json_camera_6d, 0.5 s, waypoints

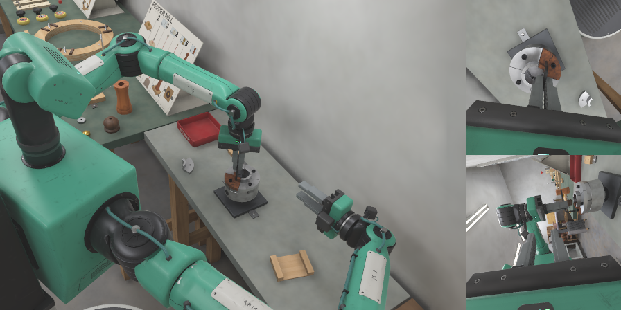R 173 89 1060, -67 -53 52, -6 74 67, 26. L 14 28 1221, -5 74 67, -99 -11 5, 4. Base. Camera 1855, 5 -75 -66
{"right": {"position": [0.173, 0.089, 1.060], "rotation": [0.741, -0.417, 0.526, -0.061, 0.738, 0.672], "gripper": 0.026}, "left": {"position": [0.014, 0.028, 1.221], "rotation": [-0.110, 0.664, -0.740, -0.993, -0.113, 0.046], "gripper": 0.004}, "base": [0.000, 0.000, 0.000]}

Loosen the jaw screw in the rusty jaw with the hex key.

{"right": {"position": [0.173, 0.089, 1.060], "rotation": [0.741, -0.417, 0.526, -0.061, 0.738, 0.672], "gripper": 0.026}, "left": {"position": [-0.002, 0.027, 1.233], "rotation": [-0.106, 0.664, -0.741, -0.993, -0.112, 0.042], "gripper": 0.000}, "base": [0.000, 0.000, 0.000]}
